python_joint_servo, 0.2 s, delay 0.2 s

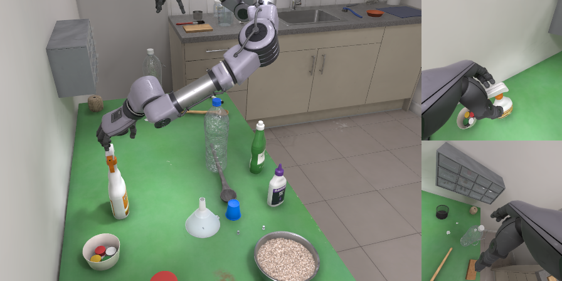R joints 15 17 124 -164 100 -171, 480 -203 510, 0 0 -100, 100 0 0, 96, tips 15 -12 123, 26 105 124, 5 106 125, -16 106 122, -40 102 103. L joints -12 54 63 -80 32 156, 424 552 316, 11 -35 -93, -94 -34 1, 55, tips 15 -12 124, 24 -82 125, 5 -82 125, -14 -82 122, -36 -83 110. Torso joints 752. Base. Camera -27 1379 891, 17 -82 -55, -98 -20 0
right.servo_j([0.266, 0.294, 2.158, -2.862, 1.752, -2.978])
right.gripper.move(0.096)
right.move_thumb(0.015, -0.012, 0.123)
right.move_index(0.026, 0.105, 0.124)
right.move_middle(0.005, 0.106, 0.125)
right.move_ring(-0.016, 0.106, 0.122)
right.move_little(-0.040, 0.102, 0.103)
left.servo_j([-0.209, 0.939, 1.102, -1.392, 0.566, 2.720])
left.gripper.move(0.055)
left.move_thumb(0.015, -0.012, 0.124)
left.move_index(0.024, -0.082, 0.125)
left.move_middle(0.005, -0.082, 0.125)
left.move_ring(-0.014, -0.082, 0.122)
left.move_little(-0.036, -0.083, 0.110)
torso.move(0.752)
base.move(0.000, 0.000, 0.000)

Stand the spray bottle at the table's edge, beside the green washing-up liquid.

right.servo_j([0.267, 0.294, 2.156, -2.860, 1.752, -2.978])
left.servo_j([-0.035, 0.872, 0.967, -1.597, 0.580, 2.833])
left.move_index(0.024, -0.082, 0.126)
left.move_little(-0.036, -0.082, 0.110)
